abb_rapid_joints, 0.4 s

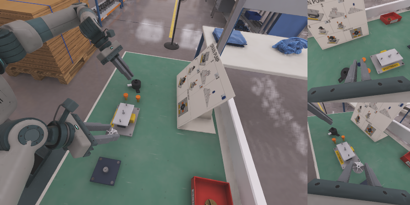R joints 81 30 -73 128 -118 74 45, 557 43 123, 41 54 -74, 79 -61 0, 44. L joints 93 80 -82 139 -114 70 53, 543 355 142, 66 -12 -74, -18 -98 0, 13. Torso joints 566. Base. Camera 714 -188 590, -4 66 -75, 98 16 8
T_ROB_R: MoveAbsJ [81.0,29.6,-73.1,127.6,-118.5,73.6,44.9], vmax, fine, tool0;
T_ROB_R: g_MoveTo 43.7;
T_ROB_L: MoveAbsJ [92.8,80.4,-81.6,139.4,-113.9,69.5,53.0], vmax, fine, tool0;
T_ROB_L: g_MoveTo 12.7;
Set_torso [565.8];
Set_base [0.0,0.0,0.0];

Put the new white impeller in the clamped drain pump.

T_ROB_R: MoveAbsJ [82.3,15.5,-74.6,116.5,-118.7,71.6,41.3], vmax, fine, tool0;
T_ROB_R: g_MoveTo 39.8;
T_ROB_L: MoveAbsJ [92.9,80.4,-81.6,139.4,-113.8,69.6,53.0], vmax, fine, tool0;
T_ROB_L: g_MoveTo 0.0;
